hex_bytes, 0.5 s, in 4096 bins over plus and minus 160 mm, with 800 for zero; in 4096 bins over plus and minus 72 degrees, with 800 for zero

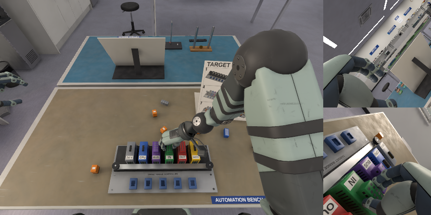R 31 578 234, -4 100 0, -100 -4 -2, 13, tips 13 26 104, 20 51 105, 6 51 103, -8 36 47. L -419 312 295, 22 76 61, -27 65 -71, 41, tips 12 -12 104, 20 -66 105, 5 -66 105, -8 -34 55. Base. Head 0 53. Camera 1494, 0 79 61, 100 0 0

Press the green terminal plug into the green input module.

7EC81D70B8028047F5FF97D17788DA81386C85781086484A8008008007FE7FD8068008008007C0800800800800800800800800800800800800800800800800800
